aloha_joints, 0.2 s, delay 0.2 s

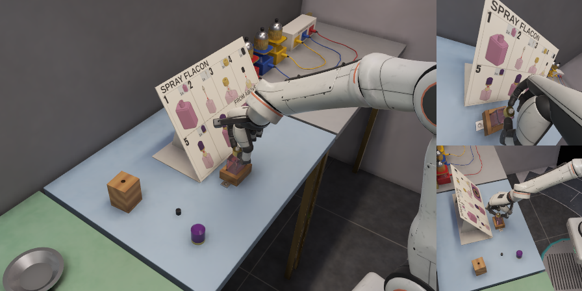R joints 8 8 117 -42 28 44, 629 -107 81, 0 0 -100, 87 -50 0, 16, tips 21 39 155, 28 90 156, 9 63 99, -14 58 89, -31 58 80. Torso joints 461. Camera 48 522 800, 56 -53 -63, -67 -74 2
[0.132, 0.140, 2.044, -0.729, 0.482, 0.761, 0.12, 0.021, 0.039, 0.155, 0.028, 0.090, 0.156, 0.009, 0.063, 0.099, -0.014, 0.058, 0.089, -0.031, 0.058, 0.080, 0.461]

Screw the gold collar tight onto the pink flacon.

[0.132, 0.141, 2.043, -0.729, 0.483, 0.761, 0.02, 0.010, 0.050, 0.154, 0.039, 0.080, 0.155, 0.009, 0.063, 0.099, -0.014, 0.058, 0.088, -0.030, 0.058, 0.079, 0.461]
